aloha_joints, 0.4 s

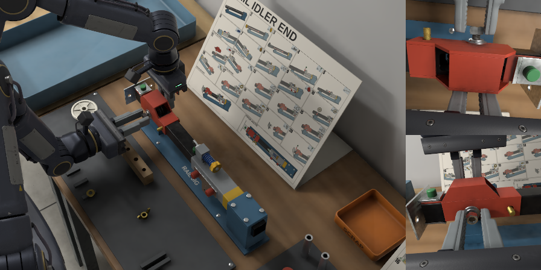R joints -71 75 -23 113 -119 68 -4, 481 81 75, 100 1 -8, 1 -100 0, 19. L joints -16 48 0 75 -22 64 27, 556 86 79, 0 0 -100, -1 100 0, 13. Torso joints 505. Base. Camera 54 -800 1206, 36 52 -78, 82 -57 0
[-0.282, 0.843, 0.005, 1.300, -0.379, 1.126, 0.477, 0.12, -1.241, 1.300, -0.408, 1.976, -2.086, 1.188, -0.065, 0.17, 0.505, 0.000, 0.000, 0.000]

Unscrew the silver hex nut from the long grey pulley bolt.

[-0.281, 0.843, 0.005, 1.301, -0.380, 1.127, 0.474, 0.00, -1.250, 1.295, -0.398, 1.945, -2.054, 1.176, -0.112, 0.17, 0.505, 0.000, 0.000, -0.001]
